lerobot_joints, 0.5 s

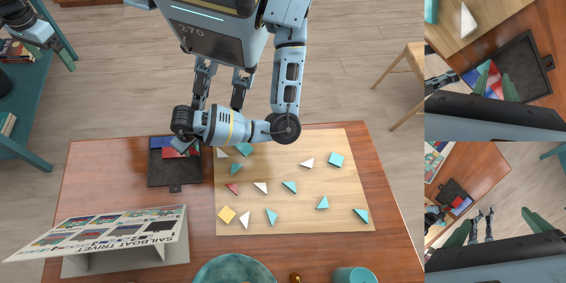R joints 137 53 -88 101 109 -107 51, 461 -294 408, 0 0 -100, 0 -100 0, 110. L joints 72 22 -67 104 54 -103 143, 426 73 66, 0 1 -100, 96 -29 0, 30. Torso joints 439. Camera 748 328 918, -40 -20 -89, -41 91 -2
{"right_j1.pos": 136.8, "right_j2.pos": 53.5, "right_j3.pos": -88.3, "right_j4.pos": 101.4, "right_j5.pos": 108.7, "right_j6.pos": -107.3, "right_j7.pos": 51.0, "right_grip.pos": 100, "left_j1.pos": 71.5, "left_j2.pos": 21.6, "left_j3.pos": -66.5, "left_j4.pos": 104.3, "left_j5.pos": 53.6, "left_j6.pos": -103.5, "left_j7.pos": 143.4, "left_grip.pos": 28, "t1.pos": 439.1}

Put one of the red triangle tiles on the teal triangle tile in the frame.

{"right_j1.pos": 136.8, "right_j2.pos": 53.5, "right_j3.pos": -88.3, "right_j4.pos": 101.4, "right_j5.pos": 108.7, "right_j6.pos": -107.3, "right_j7.pos": 51.0, "right_grip.pos": 100, "left_j1.pos": 70.4, "left_j2.pos": 20.5, "left_j3.pos": -67.6, "left_j4.pos": 102.5, "left_j5.pos": 51.8, "left_j6.pos": -101.7, "left_j7.pos": 143.0, "left_grip.pos": 23, "t1.pos": 439.1}
